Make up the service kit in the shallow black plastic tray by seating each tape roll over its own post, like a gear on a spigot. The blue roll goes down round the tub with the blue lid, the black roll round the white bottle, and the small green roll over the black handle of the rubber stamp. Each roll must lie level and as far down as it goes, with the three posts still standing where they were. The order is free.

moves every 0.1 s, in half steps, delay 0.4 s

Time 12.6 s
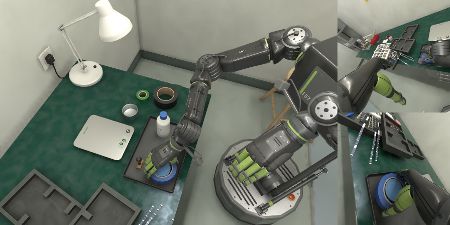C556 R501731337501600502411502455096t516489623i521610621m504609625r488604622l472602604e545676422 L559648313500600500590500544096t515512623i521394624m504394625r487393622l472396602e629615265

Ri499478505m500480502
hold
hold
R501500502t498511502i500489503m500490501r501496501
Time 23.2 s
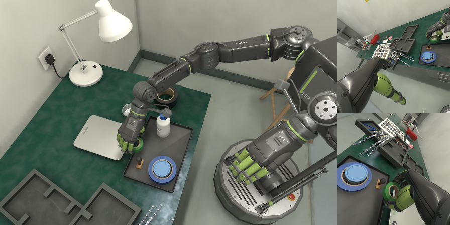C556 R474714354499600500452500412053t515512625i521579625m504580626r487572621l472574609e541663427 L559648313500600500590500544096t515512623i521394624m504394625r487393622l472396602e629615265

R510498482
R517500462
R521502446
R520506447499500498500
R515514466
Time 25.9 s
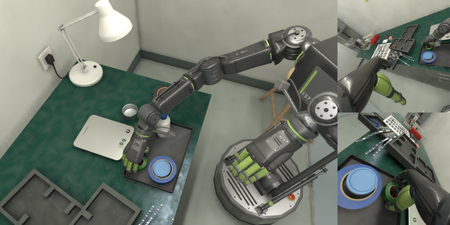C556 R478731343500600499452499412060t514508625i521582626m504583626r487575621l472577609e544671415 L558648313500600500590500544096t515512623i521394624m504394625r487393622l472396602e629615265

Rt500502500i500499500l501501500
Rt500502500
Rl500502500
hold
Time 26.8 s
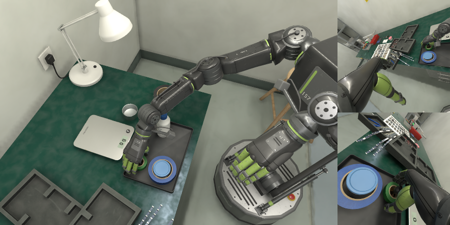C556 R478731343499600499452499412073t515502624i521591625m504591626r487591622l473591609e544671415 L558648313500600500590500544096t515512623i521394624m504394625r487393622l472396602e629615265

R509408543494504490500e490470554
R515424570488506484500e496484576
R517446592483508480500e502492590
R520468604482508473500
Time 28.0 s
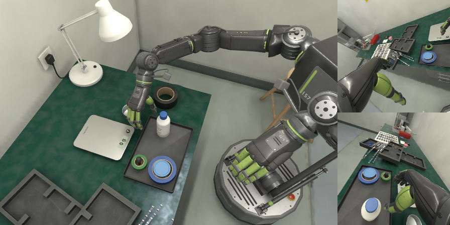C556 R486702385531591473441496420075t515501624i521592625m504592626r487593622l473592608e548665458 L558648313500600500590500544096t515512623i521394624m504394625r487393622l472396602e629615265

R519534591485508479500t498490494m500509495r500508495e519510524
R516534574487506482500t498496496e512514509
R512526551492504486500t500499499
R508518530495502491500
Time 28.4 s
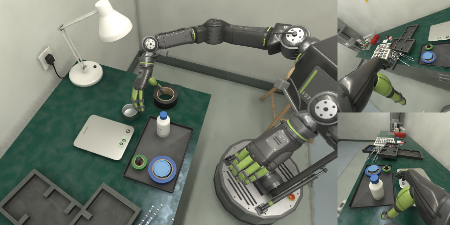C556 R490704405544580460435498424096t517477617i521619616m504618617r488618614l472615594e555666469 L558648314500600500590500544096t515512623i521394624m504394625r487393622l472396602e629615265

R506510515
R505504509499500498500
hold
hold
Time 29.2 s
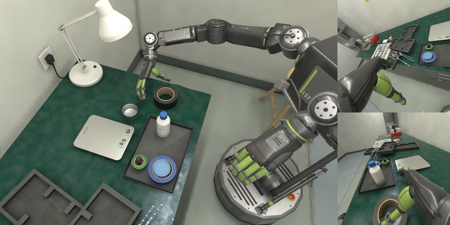C556 R493712421552569451432500427096t516470613i521623613m503624614r487624610l471620590e557669470 L558648313500600500590500544096t515512623i521394624m504394625r487393622l472396602e629615265

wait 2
R503496498
hold
R504498500
R515500510
R526504520
R539510531
R546518538
R533534529
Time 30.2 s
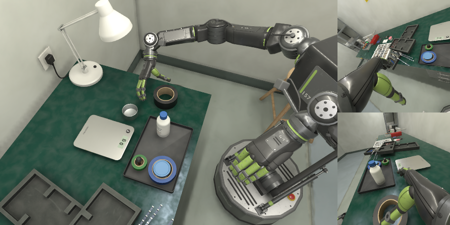C556 R494712421552570451432500427096t516470613i521623613m503624614r487624610l471620589e558669472 L558648313500600500590500544096t515512623i521394624m504394625r487393622l472396602e629615265

R517548513502500499500
R507552500
R503546498t500504503i500496504m501494504r500495504l501495505
R502536499t500505503
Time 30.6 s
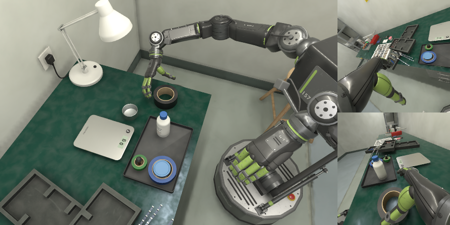C556 R501716428552570450431500427096t516470613i521623613m503624614r487624610l471620589e564669479 L559648314500600500590500544096t515512623i521394624m504394625r487393622l472396602e629615265

R503524501i500494504m500494504l501495505
R503512501i500492504m500495503r500495504l500495504
Ri500493504m500495503r500495503l500495504
Rt499501501m500495503r500495503l500495504
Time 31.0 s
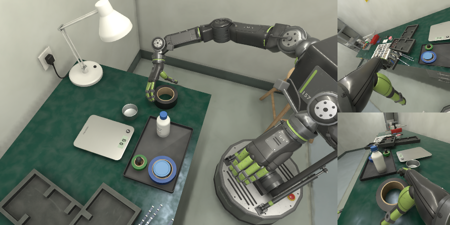C556 R502727429553569451431500427096t515472614i521622614m504621616r487622612l471618592e564674476 L558648313500600500590500544096t515512623i521394624m504394625r487393622l472396602e629615265

Rt500503502i500502499m500496503r500494503l500495504
Rt500504503m500496503
Rt500505503m500496503r500496503l500493505
Rt500505503m500499500r500496502
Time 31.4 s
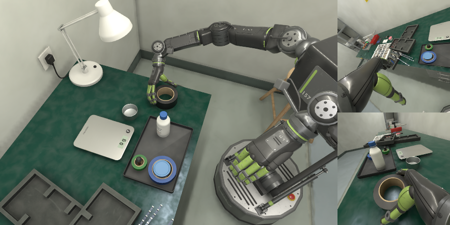C556 R502730429552569451431500427096t515476616i521615619m504614621r488615617l472610598e563675475 L558648313500600500590500544096t515512623i521394624m504394625r487393622l472396602e629615265

Rt500507503m500500499r500496502
Rt500506503r500495501
Rt500505503r500496501
Rt500502501i500499500r500501500l500503498
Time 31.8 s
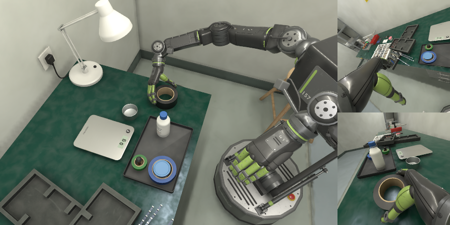C556 R502730429552570451431500427096t515481620i521617617m504612623r488610620l472603603e563675475 L558648314500600500590500544096t515512623i521394624m504394625r487393622l472396602e629615265

Rt500513503i500493503m500496501l500505497
Rt500528505i499487505m500492502r500498501
Rt500537504i499483506m500488502r500496501
Rt499531502i500483505m500488502r500495501
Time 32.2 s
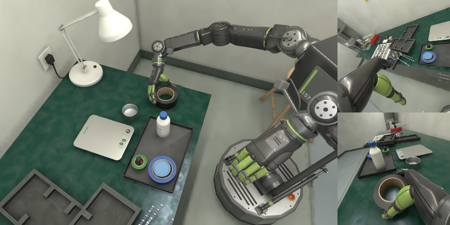C556 R502730429552570451431500427096t515483621i521617617m504613622r487608621l472602604e563675475 L558648314500600500590500544096t515512623i521394624m504394625r487393622l472396602e629615265

Rm500487502
R503494498r500494501
R503478498r501494502
R502458496t500530503m501489502r501500500
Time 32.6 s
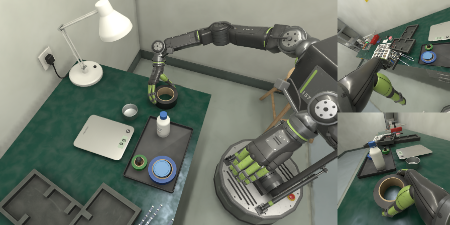C556 R502730429552570451431500427096t515490623i521614619m504612622r487608621l472607601e563674475 L558648314500600500590500544096t515512623i521394624m504394625r487393622l472396602e629615265

R501432486e503466521
R501412474i500486505r500496501
R499406459498498501500r500493502
R496410446
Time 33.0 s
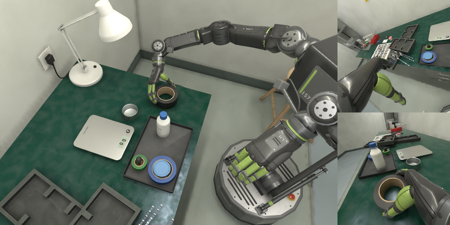C556 R502726429553570451431500427096t515490623i521613619m504611622r487608621l472607601e564673477 L558648314500600500590500544096t515512623i521394624m504394625r487393622l472396602e629615265

R496412442
R496412442500498500500
R498412441
R497412439
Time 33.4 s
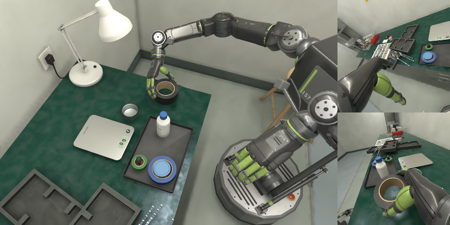C556 R502708420553570451432500427096t514490623i521614619m504612622r487608621l472607601e564666480 L558648314500600500590500544096t515512623i521394624m504394625r487393622l472396602e629615265

R497422432498498501500e473486474
R496438426e468490465
R496472426500498500500t502529503m500488502e470502460
R495502436500498500500e476508463
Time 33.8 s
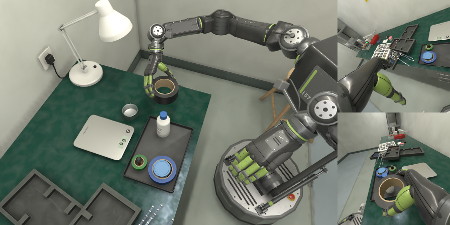C556 R500690408553570452433501426096t514490623i521614619m504612622r487608621l472607601e560662477 L558648314500600500590500544096t515512623i521394624m504394625r487393622l472396602e629615265

R497516455e485510474
R499512475e494510485
R503508489
R503504494
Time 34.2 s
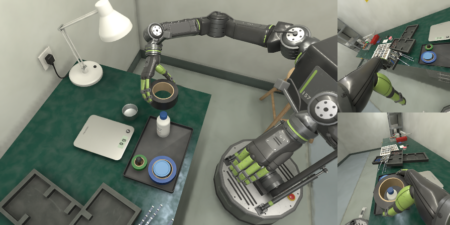C556 R499684391554570453434500425096t515490623i521614619m504612623r487608621l472607601e554662469 L558648313500600500590500544096t515512623i521394624m504394625r487393622l472396602e629615265

hold
hold
hold
R508502482
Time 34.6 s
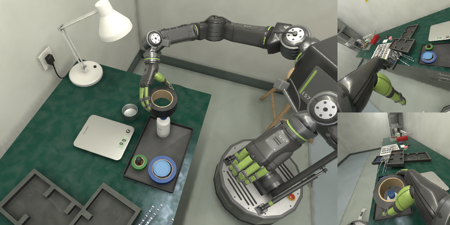C556 R499686389554570453434500425096t515490623i521614619m504612623r487607621l472607601e553663468 L558648314500600500590500544096t515512623i521394624m504394625r487393622l472396602e629615265

R514508464497500499500
R514516464t500529503i499486504
R509522476499500498500
R506530487
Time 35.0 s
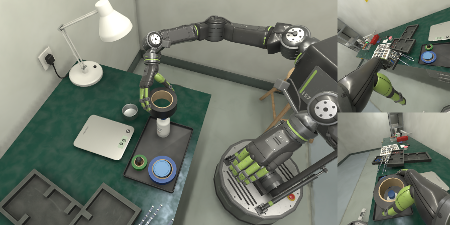C556 R500687386554570453434500425096t515490623i521614619m504612623r487607621l472607601e553664467 L558648314500600500590500544096t515512623i521394624m504394625r487393622l472396602e629615265

R504532495
R503536501
R503540501
R503546501
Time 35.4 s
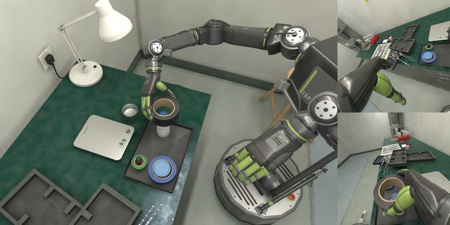C556 R501692382555569453434500424096t515490623i520614619m503612623r487607621l472607601e553667465 L558648313500600500590500544096t515512623i521394624m504394625r487393622l472396602e629615265

R502552499
R502560499
R503566501
R503562501t499529502i500487504m501488502e501520486
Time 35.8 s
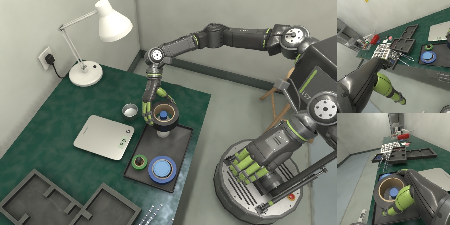C556 R501702382555569452434500425096t515490623i520614619m503612623r487607621l472607601e554671464 L558648314500600500590500544096t515512623i521394624m504394625r487393622l472396602e629615265

R503552501
R502534499
R503520498
R502508499
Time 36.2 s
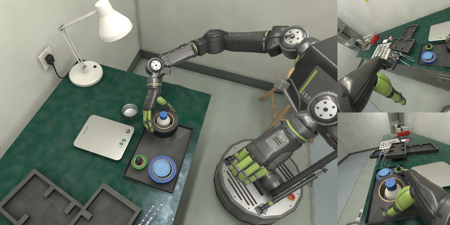C556 R501716382555568452434500424096t515490623i520614619m503612623r487607621l472607601e555676462 L558648313500600500590500544096t515512623i521394624m504394625r487393622l472396602e629615265

R503504501
Rt498527502i501486505m501486502r501493502
hold
R502496499
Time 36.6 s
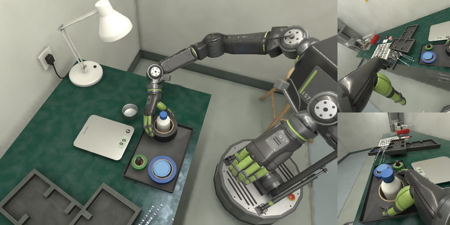C556 R501722382555568452434500425096t515491623i520614618m503612623r487608621l472607601e555678460 L558648313500600500590500544096t515512623i521394624m504394625r487393622l472396602e629615265

hold
hold
R502500499
R503506498
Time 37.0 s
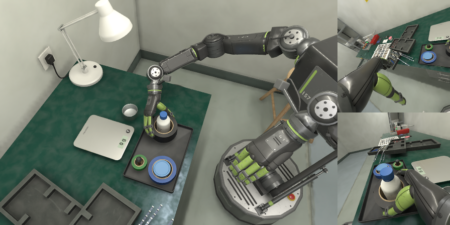C556 R501723382555568452434500425096t514491623i521614619m504612623r487608621l472607601e555679460 L558648313500600500590500544096t515512623i521394624m504394625r487393622l472396602e629615265

R503510498
R501510497
R501508497
R503508498
R503510498
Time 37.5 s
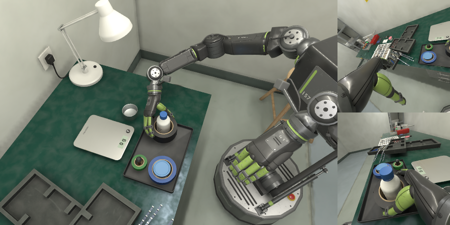C556 R501725382555568452434500424096t514491623i521614619m504612623r487608621l472607601e555679459 L558648313500600500590500544096t515512623i521394624m504394625r487393622l472396602e629615265

R503508498
R502506499
R502504499
hold
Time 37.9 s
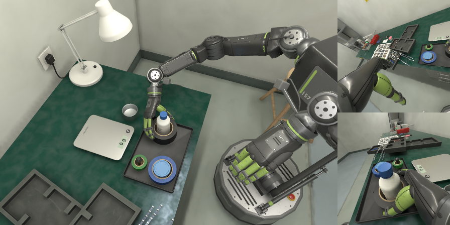C556 R501727381555568452434500425096t514491623i521614619m504612623r487608621l472607601e555681458 L558648313500600500590500544096t515512623i521394624m504394625r487393622l472396602e629615265

hold
Rt499513502i500493502m500493501r500497501
Rt499500500i499500500m499500500r499500500
Rt500498500i500502499m500502499r500502499l500502498
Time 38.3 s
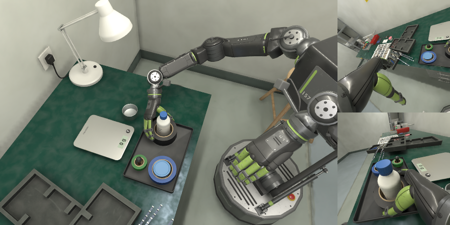C556 R501728381555568452434500425096t515491623i521614619m504612623r487608621l472607601e555681457 L559648314500600500590500544096t515512623i521394624m504394625r487393622l472396602e629615265

Rt500496499i500504497m500504497r500504497l500504497
Rt500492497i500510492m500506495r500510494l500507495
Rt500485492i500510492m500507494r500507496
Rt500490494i500504497m500502498r500504498
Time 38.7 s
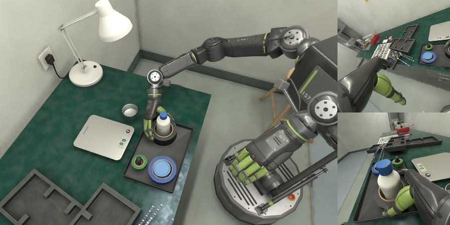C556 R501728381555568452434500424096t515489623i521615618m504613622r487609621l472607601e555681457 L558648313500600500590500544096t515512623i521394624m504394625r487393622l472396602e629615265

Rt500497497i500497503m500497502
Rt501502501i500492507
R502498499t501502501i500491506
Ri500494504
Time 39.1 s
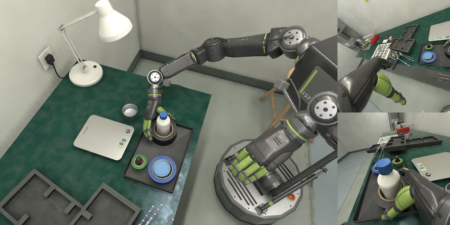C556 R501729381555568452434500425096t516477618i521625611m504620617r487617616l472613596e555681457 L558648313500600500590500544096t515512623i521394624m504394625r487393622l472396602e629615265

R501496497i500497502l500499500
R500496496
R500498496
R500498496
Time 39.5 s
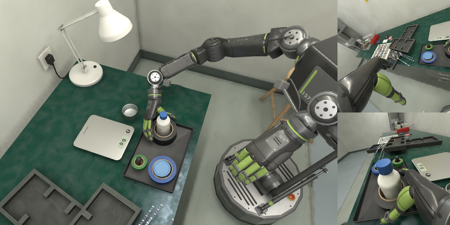C556 R501729381555568452434500425096t517477617i521616617m504616619r487617616l472614595e555682457 L558648314500600500590500544096t515512623i521394624m504394625r487393622l472396602e629615265

Rt499500500l500499501
Rt499498499i500502499m500502499r500502499l500501500
hold
R502486499r500501499l500502498
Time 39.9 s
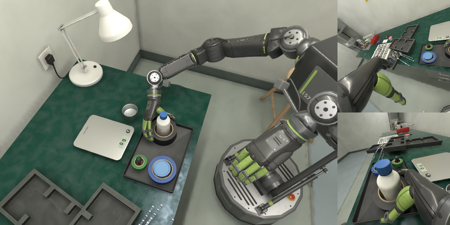C556 R500729380555568452434500425096t517478617i521615618m504616619r487617616l472613595e555682456 L558648313500600500590500544096t515512623i521394624m504394625r487393622l472396602e629615265

R502466499
R492446510
R472434528
R470424532
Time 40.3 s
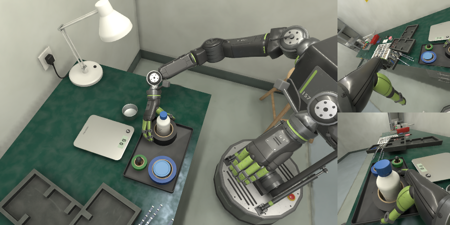C556 R500728380555568452434500425096t516476616i521617618m504617619r487618615l472614595e554681456 L558648313500600500590500544096t515512623i521394624m504394625r487393622l472396602e629615265

R488416523e490460518
R517410509
R543408491
R559408477
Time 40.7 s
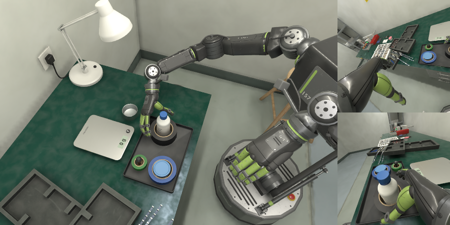C556 R496717384555569452434500425096t516476616i521617618m504618619r487618615l472615594e552676457 L558648314500600500590500544096t515512623i521394624m504394625r487393622l472396602e629615265

R564408474
R559414474
R551424480
R539440484
